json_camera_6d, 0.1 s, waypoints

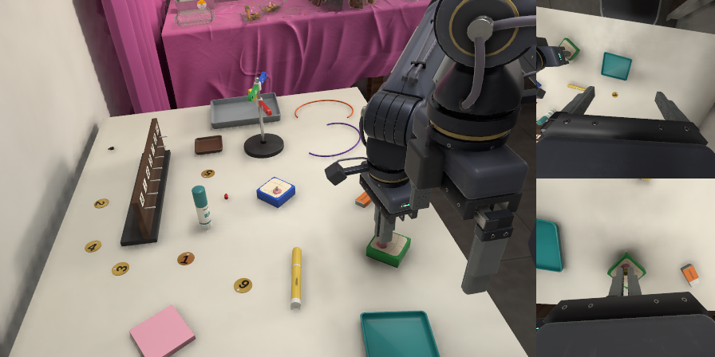R 198 93 765, 9 80 60, -25 -56 79, 7. L 179 57 451, 8 80 59, 14 58 -80, 110. Base. Camera 598, -8 -80 -59
{"right": {"position": [0.198, 0.093, 0.765], "rotation": [-0.964, 0.218, -0.153, -0.252, -0.562, 0.788], "gripper": 0.007}, "left": {"position": [0.179, 0.057, 0.451], "rotation": [0.986, -0.152, 0.066, 0.143, 0.580, -0.802], "gripper": 0.110}, "base": [0.000, 0.000, 0.000]}

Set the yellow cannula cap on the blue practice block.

{"right": {"position": [0.177, 0.047, 0.751], "rotation": [-0.984, 0.159, -0.083, -0.161, -0.580, 0.798], "gripper": 0.005}, "left": {"position": [0.179, 0.057, 0.450], "rotation": [0.986, -0.151, 0.067, 0.143, 0.580, -0.802], "gripper": 0.110}, "base": [0.001, 0.000, 0.000]}
